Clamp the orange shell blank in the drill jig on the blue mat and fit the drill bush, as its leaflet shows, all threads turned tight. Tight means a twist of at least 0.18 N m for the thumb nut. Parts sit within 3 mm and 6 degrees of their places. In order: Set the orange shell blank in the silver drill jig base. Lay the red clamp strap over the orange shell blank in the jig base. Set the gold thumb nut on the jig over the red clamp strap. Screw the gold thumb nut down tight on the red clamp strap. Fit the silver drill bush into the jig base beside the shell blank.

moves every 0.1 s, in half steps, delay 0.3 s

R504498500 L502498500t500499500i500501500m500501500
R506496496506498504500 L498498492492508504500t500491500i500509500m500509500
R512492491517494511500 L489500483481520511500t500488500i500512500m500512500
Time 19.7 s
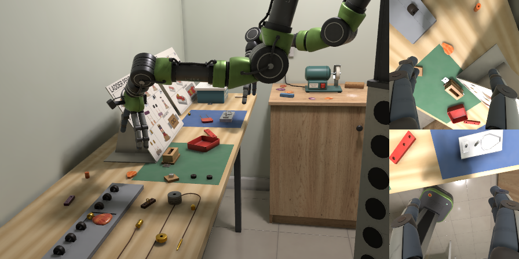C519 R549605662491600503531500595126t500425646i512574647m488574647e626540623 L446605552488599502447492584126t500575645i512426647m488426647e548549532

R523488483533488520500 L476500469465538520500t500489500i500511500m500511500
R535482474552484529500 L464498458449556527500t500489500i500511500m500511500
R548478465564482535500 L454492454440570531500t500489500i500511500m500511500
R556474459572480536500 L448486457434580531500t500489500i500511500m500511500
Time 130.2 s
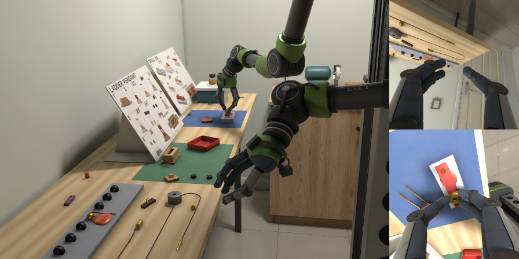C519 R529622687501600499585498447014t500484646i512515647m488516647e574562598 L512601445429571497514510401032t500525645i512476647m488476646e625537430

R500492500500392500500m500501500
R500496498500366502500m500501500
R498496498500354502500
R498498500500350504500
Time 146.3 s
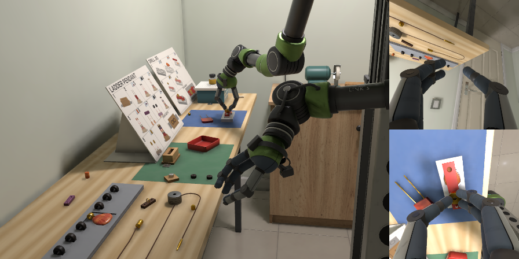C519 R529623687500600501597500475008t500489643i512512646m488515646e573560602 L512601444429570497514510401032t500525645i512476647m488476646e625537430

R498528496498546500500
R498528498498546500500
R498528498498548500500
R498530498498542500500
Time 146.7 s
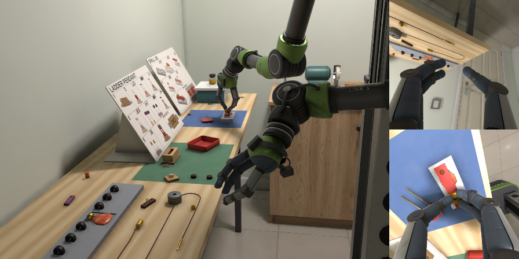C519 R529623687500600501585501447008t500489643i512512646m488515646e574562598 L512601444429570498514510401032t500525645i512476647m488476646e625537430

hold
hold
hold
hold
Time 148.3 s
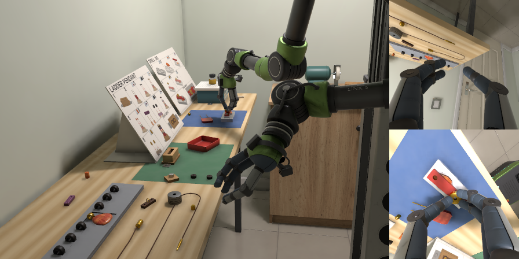C519 R529623687500600500565500424009t500488643i512514645m488516646e574563595 L512601445429571497514510401032t500525645i512476647m488476646e625537430

R500488500t500502500i500499500
R498486498498502500500i500499500m500499500
R498488498
R498492498
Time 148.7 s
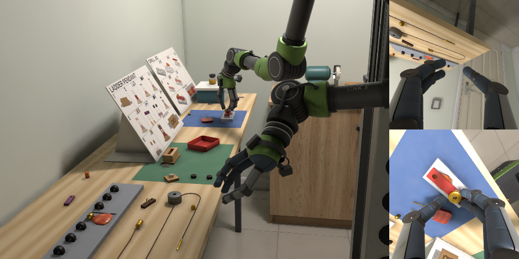C519 R528622687500600500565500424025t500477646i512520647m488520647e574563594 L512601445429571497514510401032t500525645i512476647m488476646e625537430

hold
hold
hold
R500502498500458500500t500502500i500499500m500499500
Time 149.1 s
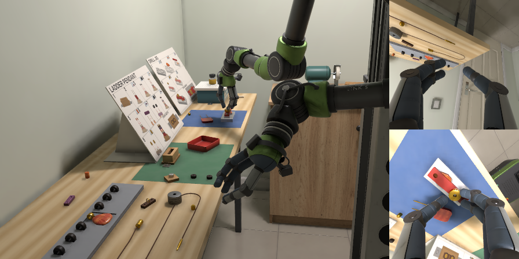C519 R528621687500600499564499423022t500479646i512519647m488519647e574563595 L512601445429571497514510401032t500525645i512476647m488476646e625537430

R502502498500416500500t500501500
R502502500500382502500
R500500500500372502500
R498498500500370502500
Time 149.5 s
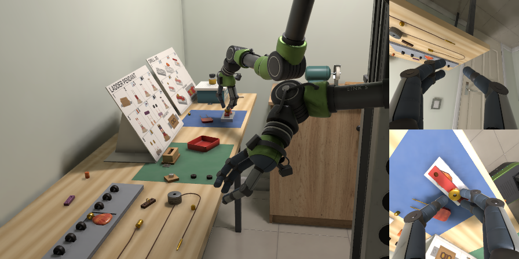C519 R528621687501600499572499431021t500480646i512519647m488519647e574563595 L512601445429571497514510401032t500525645i512476647m488476646e625537430

R498498500500376502500
R500502498500412502500
R500506500500452502500
R502508498
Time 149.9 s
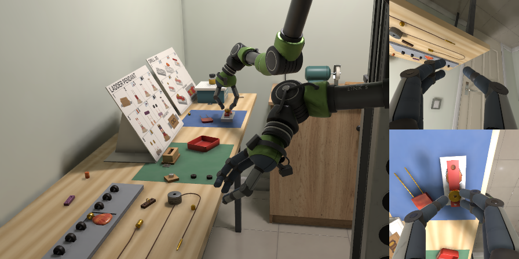C519 R528621687501600499600499496020t500481646i512518647m488518647e573559604 L512601445429571497514510401032t500525645i512476647m488476646e625537430

hold
R500502498
R500500498
hold
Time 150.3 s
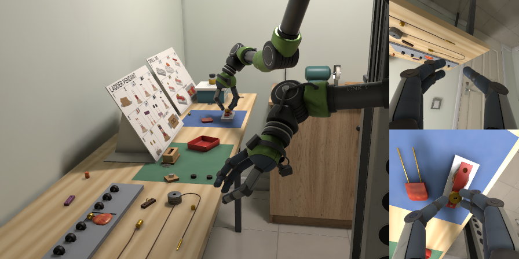C519 R528622687501600500597500526020t500481646i512518647m488518647e571556610 L512601445429571497514510401032t500525645i512476647m488476646e625537430

hold
Rt500506500i500495500m500495500
hold
Rt500506500i500495500m500500499
Rt500502499i500499499m500498499
Rt500507497i500496498m500494498
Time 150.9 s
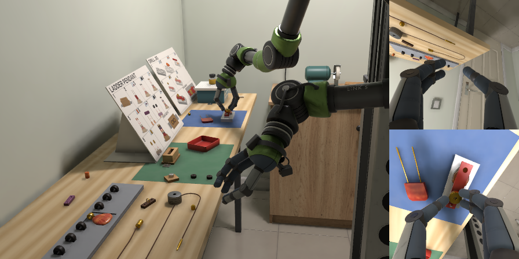C519 R528623687501600500597499526016t500483646i512516647m488517647e571556610 L512601445429571497514510401032t500525645i512476647m488476646e625537430

hold
Ri500496499
Ri500496499m500495499
hold
Rt500505498i500495498m500494498
Rt500506498
Rt500506498i500494498m500493498
Rt500506498
R500502498i500493497m500492497
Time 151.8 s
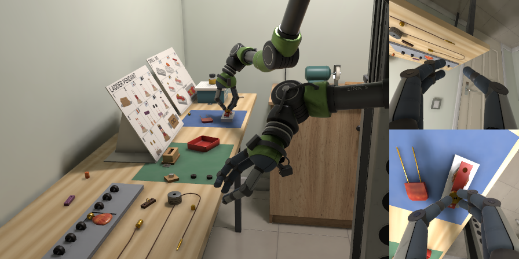C519 R528622687501600500597500526008t500489644i512514646m488515647e571556610 L512601445429571497514510401032t500525645i512476647m488476646e625537430

R500506498t500507497i500492497m500491497
R500512498
R500518498t500509496i500491496m500490496
R500520498500502500500
R500522498500514500500t500511496i500490496m500489496
R500524498498528500500
R500524498498538500500t500512495i500488496m500487495
R500526498498542500500
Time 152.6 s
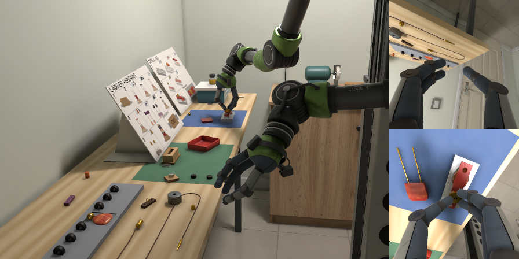C519 R528622687500600500597500526008t500489643i512514646m488515646e571556611 L512601444429570497514510401032t500525645i512476647m488476646e625537430

R502526498498536498500t500513494i500487495m500485494
R498504502500496500500
Rt500514493i500486494m500484493
hold
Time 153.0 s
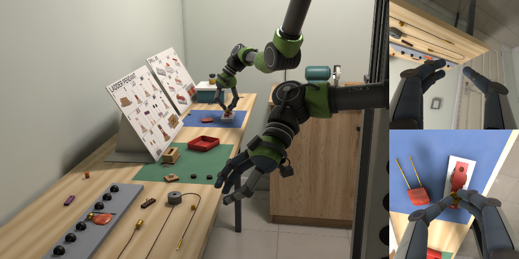C519 R528622687500600500600500509007t500490643i512514646m488516647e572557608 L512601444429570497514510401032t500525645i512476647m488476646e625537430

Rt500516492i500484494m500482493
hold
Rt500518491i500483493m500481492
R500504500
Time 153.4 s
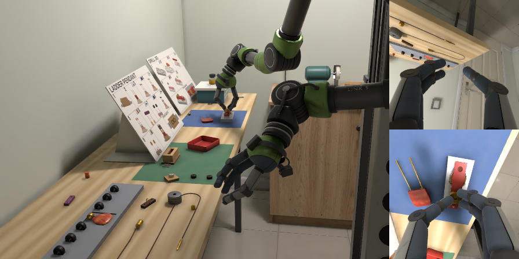C519 R528622688500600500599500510007t500490643i512514646m488516647e572557608 L512601445429571497514510401032t500525645i512476647m488476646e625537430

Rt500519490i500482492m500480491
R500500500
Rt500521489i500481492m500479491
hold
Rt500522488i500480491m500478490
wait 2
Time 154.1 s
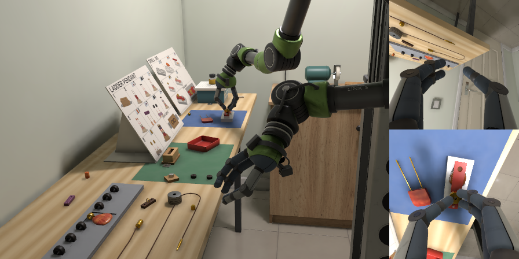C519 R528622688500600500599500510007t500490643i512513646m488515647e572557608 L512601445429571497514510401032t500525645i512476647m488476646e625537430

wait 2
Rt500521488i500481491
Rt500513493i500487494m500485493
Rt500500499i500498499m500496498
Rt500491502i500505500m500503500
R500498498t500490502i500507500m500504500
Rt500489503i500507501m500505501
Rt500495502i500503501
Rt500499500m500501500
Rt500501500
R502496498
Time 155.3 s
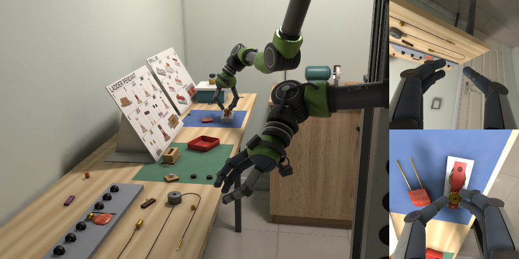C519 R528622688500600500599500510021t500480645i512518646m488518646e572557608 L512601445429571497514510401032t500525645i512476647m488476646e625537430

R502490500
R500480500
R500466500
R500452498
R502444496
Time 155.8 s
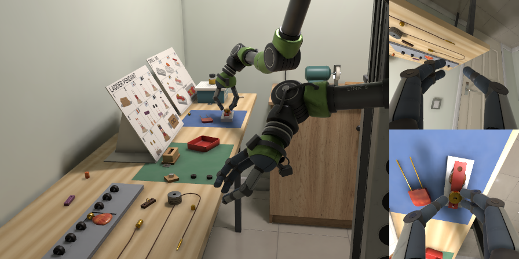C519 R528622688500600500599500511022t500480646i512519647m488519647e572557608 L512601445429571497514510401032t500525645i512476647m488476646e625537430

R502450498
R502464498
R500480498
hold
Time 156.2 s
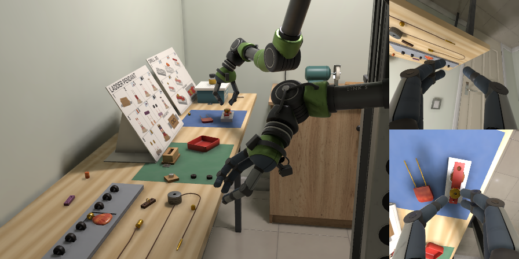C519 R528615688500600500599500511022t500480646i512519647m488519647e572558607 L512601445429571497514510401032t500525645i512476647m488476646e625537430

hold
hold
Rt500499500
Rt500491503i500509503m500509503
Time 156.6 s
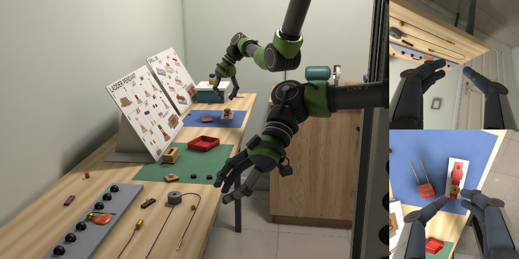C519 R528611688500600500599500510022t500480646i512519647m488519647e572558607 L512601445429571497514510401032t500525645i512476647m488476646e625537430

Rt500472505i500526504m500527505
Rt500459502i500544501m500539502
Rt500460498i500544497m500540498
Rt500472495i500530495m500530495
Rt500484496m500518496
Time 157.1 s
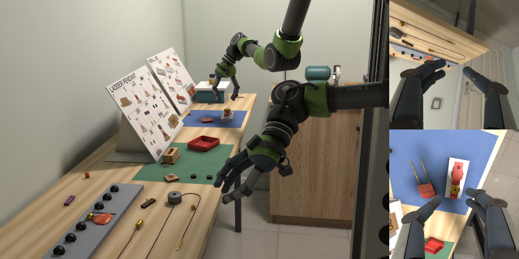C519 R528611688500600500599500510057t500462650i512536651m488536651e572557607 L512601445429571497514510401032t500525645i512476647m488476646e625537430

hold
Rt500497499
R500498492t500505500i500495500m500495500
R490498466504498502500t500512500i500488500m500488500
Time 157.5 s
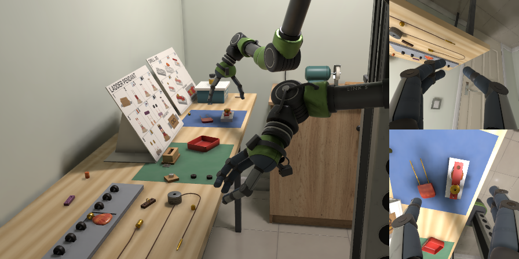C519 R528611688500600500599500510126t500426646i512573647m488572647e572557607 L512601445429571497514510401032t500525645i512476647m488476646e625537430

R476498431508494504500t500511500i500488500
R460500384512488505500t500510499i500489499m500490499
R448498348514482505500t500510499i500489499m500490499
R443498327512476505500t500511500i500489500m500489500
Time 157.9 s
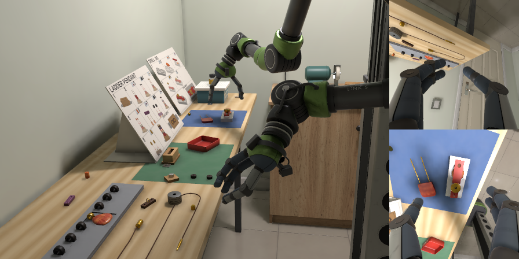C519 R527611685499600501599501511114t500433646i512564647m488565647e572558606 L512601445429571497514510401032t500525645i512476647m488476646e625537430

R441498319508472506500t500512500i500487499m500488500
R441498319504468504500t500512498i500487495m500488497
R439500321502466504500t500511493i500487489m500488492
R439502323500462502500t500513487i500487486m500487485
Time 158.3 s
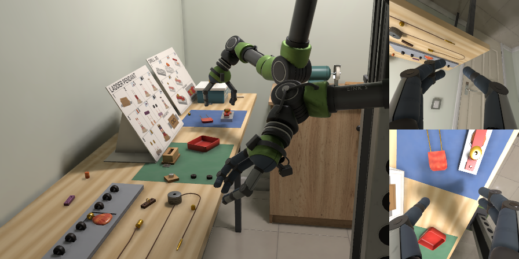C519 R518611661496600509598502522088t500446646i512551646m488552647e576565587 L512601445429571497514510401032t500525645i512476647m488476646e625537430

R439502323498460502500t500512486i500489489m500488487
R439502323498456502500t500512490i500490494m500489492
R437502323498454502500t500511496i500491499m500490498
R437502323496452502500t500510499i500495500m500489500
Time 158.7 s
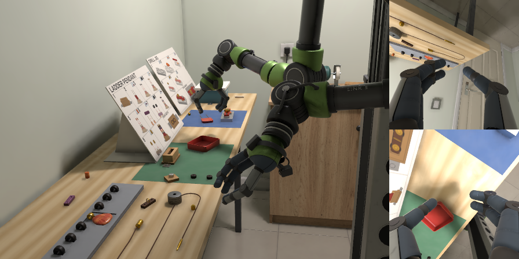C519 R508611631493599510591503541053t500463636i512532634m488534635e583568570 L512601445429571497514510401032t500525645i512476647m488476646e625537430

R437504323496452500500t500505500i500495500m500495500
R439504323496450500500t500505500i500495500m500496500
R437506323496450500500t500505497i500495498m500497498
R437506323496450500500t500503500i500498500m500498500
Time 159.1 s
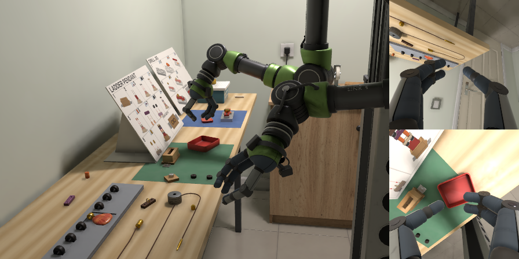C519 R498611605490599508580503560031t500475630i512524631m488523631e589568564 L512601445429571497514510401032t500525645i512476647m488476646e625537430

R435510323496452498500t500505498i500497499m500496499
R437514323496454496500t500499501i500500501m500500501
R437520327496458494500
R442530345497464490500
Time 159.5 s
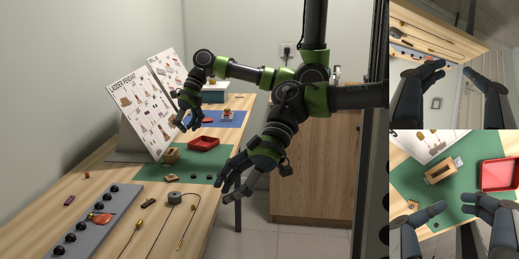C519 R487612572489599504557503582021t500481629i512519630m488519630e587568566 L512601445429571497514510401032t500525645i512476647m488476646e625537430

R451540372497472486500t500499501m500501500
R468548418499482484500
R482548459499492486500
R493534486
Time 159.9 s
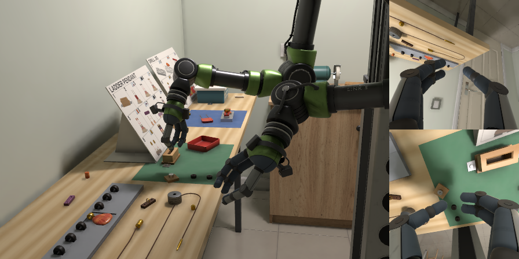C519 R477616544493600501536502593022t500480629i512518631m488519631e575568566 L512601445429571497514510401032t500525645i512476647m488476646e625537430

hold
hold
hold
hold
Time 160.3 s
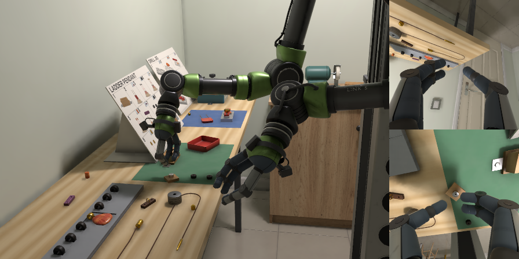C519 R474623536500600501531499595022t500480630i512518631m488519631e565566563 L512601445429571497514510401032t500525645i512476647m488476646e625537430

hold
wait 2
R502500502
hold
hold
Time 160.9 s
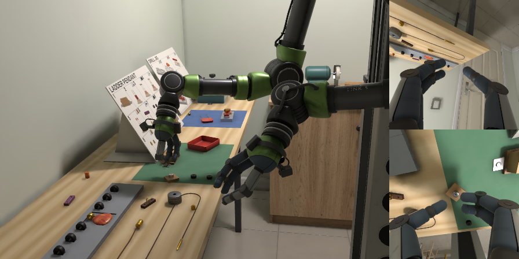C519 R474623536500600500531500595022t500480630i512519631m488519631e565566563 L512601445429571497514510401032t500525645i512476647m488476646e625537430

hold
R504510500
R506524500
R508538500
R508546498
R506542500
R504534500
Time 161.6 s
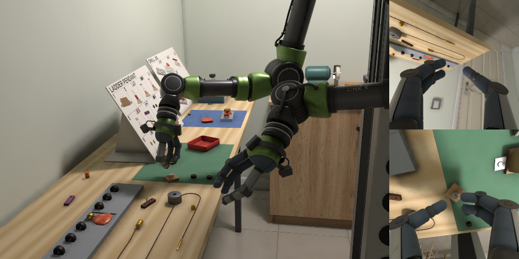C519 R474626536500600500531500595022t500480630i512519631m488519631e565566563 L512601445429571497514510401032t500525645i512476647m488476646e625537430

R502522500
R500516500
R502512500
hold
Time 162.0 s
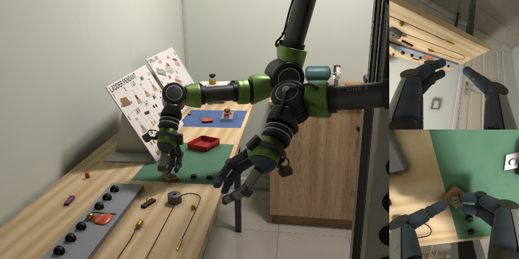C519 R475633536500600500531500595022t500480630i512519631m488519631e565566563 L512601445429571497514510401032t500525645i512476647m488476646e625537430

R500504502
R502502502
hold
hold
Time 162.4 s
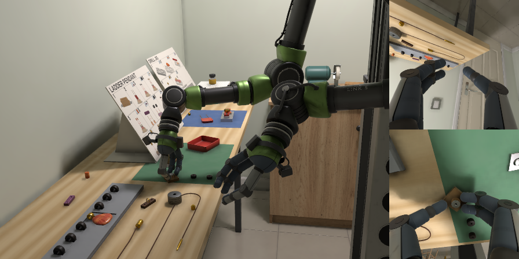C519 R475634536500600500531500595022t500480630i512519631m488519631e565566563 L512601445429571497514510401032t500525645i512476647m488476646e625537430

Rt500501500i500499500m500499500
Rt500505500i500495500m500495500
hold
Rt500505500i500495500m500495500
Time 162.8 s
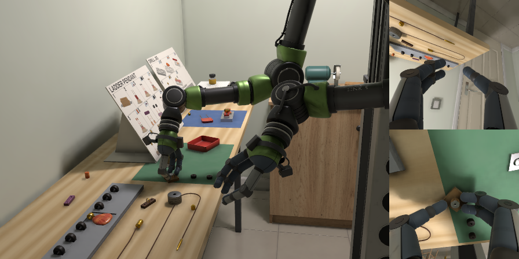C519 R475634536500600500531500595022t500480629i512519631m488519631e565566563 L512601445429571497514510401032t500525645i512476647m488476646e625537430

Rt500504501i500495500m500495500
Rt500504501i500495500m500495500
Rt500504501i500495500m500495500
Rt500501500i500499500m500499500
